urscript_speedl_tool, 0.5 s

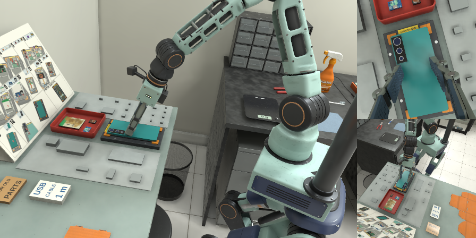R -87 576 822, -35 93 5, 12 -1 99, 56. Base. Camera 1444, 6 55 83, 99 -11 0

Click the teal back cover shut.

speedl(in_tool([0.004, 0.001, -0.014, 0.00, 0.00, 0.00]), a=5)
rq_move(134)
set_base([0.000, 0.000, 0.000])
